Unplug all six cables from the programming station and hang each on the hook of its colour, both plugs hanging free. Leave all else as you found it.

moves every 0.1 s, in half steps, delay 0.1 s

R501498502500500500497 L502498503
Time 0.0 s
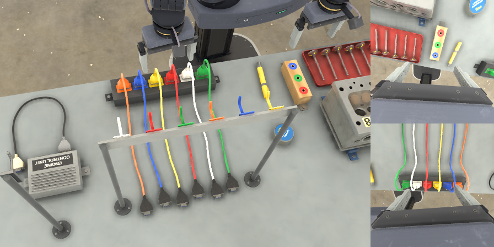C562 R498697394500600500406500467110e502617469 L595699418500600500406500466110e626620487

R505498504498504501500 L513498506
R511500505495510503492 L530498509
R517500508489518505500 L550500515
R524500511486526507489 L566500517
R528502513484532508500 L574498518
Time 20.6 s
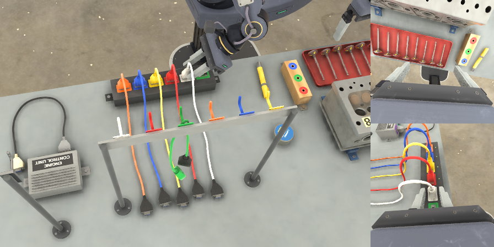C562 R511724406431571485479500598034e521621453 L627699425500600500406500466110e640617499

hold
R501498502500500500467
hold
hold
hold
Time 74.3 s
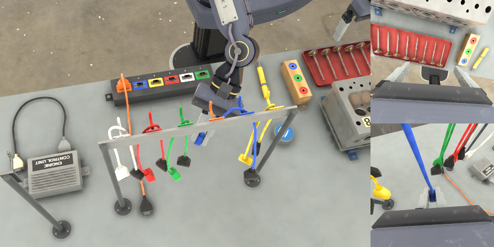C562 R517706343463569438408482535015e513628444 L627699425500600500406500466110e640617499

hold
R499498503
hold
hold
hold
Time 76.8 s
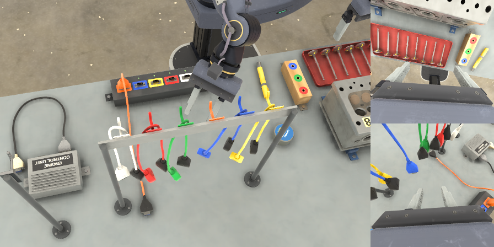C562 R516703358465580451411488545045e508622453 L627699425500600500406500466110e640617499

R443520559498538494500
R443518559500538493500
R445518558499538491500
R443520559499540491500
R445518558500538493500
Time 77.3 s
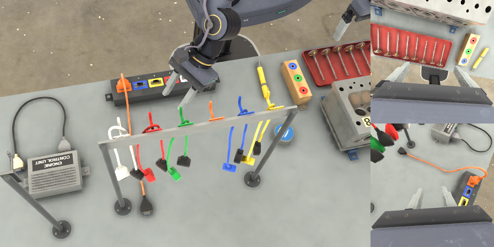C562 R501708373456583465431494572045e505620459 L627699425500600500406500466110e640617499

R445518558500538493500
R443520559498538494500
R445520558498538497497
R444520553496534505500
R447518547494528513495
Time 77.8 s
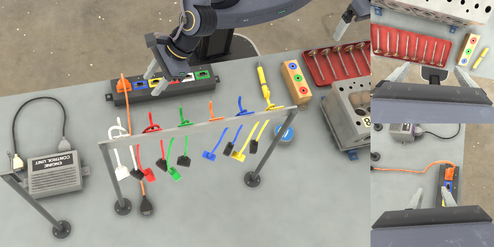C562 R485715389452586481463499593045e503619463 L627699425500600500406500466110e640617499

R452516536493520522500
R457512526491512530496e504508481
R460516512493504526500
R454526504495502518497
R456530498498502511500
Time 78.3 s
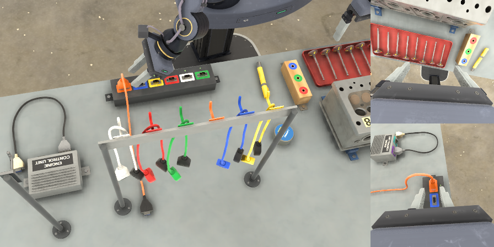C562 R473719397434574485478500598036e503620461 L627699425500600500406500466110e640617499

R462526496
R476514497
R490506499
hold
R501498502500498500467
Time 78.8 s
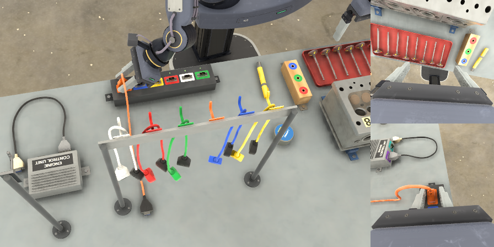C562 R464725396431571485479500598033e503623455 L627699425500600500406500466110e640617499

hold
hold
hold
hold
hold
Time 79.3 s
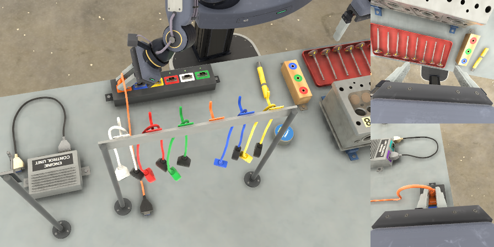C562 R464725396431571484478500598016e503623455 L627699425500600500406500466110e640617499

hold
hold
hold
hold
hold
